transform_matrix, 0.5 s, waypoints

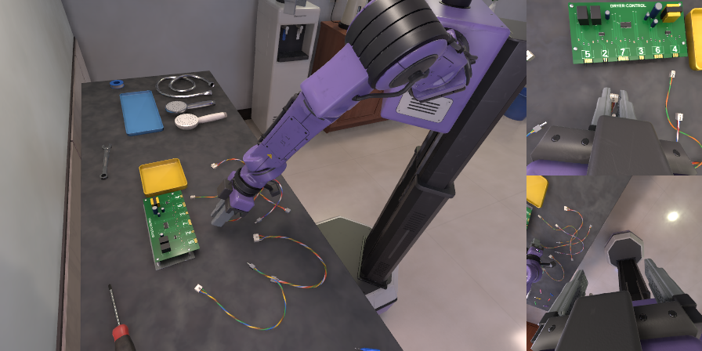R 418 68 1244, 0 0 -100, 0 -100 0, 94. L 431 490 844, 43 24 -87, 50 -86 1, 14. Camera 207 893 1421, 21 -70 -68, -93 -36 8
right matrix: 1.000 0.001 0.000 0.418 0.001 -1.000 0.000 0.068 0.000 0.000 -1.000 1.244; gripper: 0.094
left matrix: 0.750 0.504 0.430 0.431 0.441 -0.864 0.244 0.490 0.494 0.007 -0.870 0.844; gripper: 0.014

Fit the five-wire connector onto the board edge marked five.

right matrix: 1.000 0.001 0.000 0.418 0.001 -1.000 0.000 0.068 0.000 0.000 -1.000 1.243
left matrix: 0.616 0.705 0.352 0.441 0.611 -0.710 0.351 0.548 0.497 -0.001 -0.868 0.841; gripper: 0.000
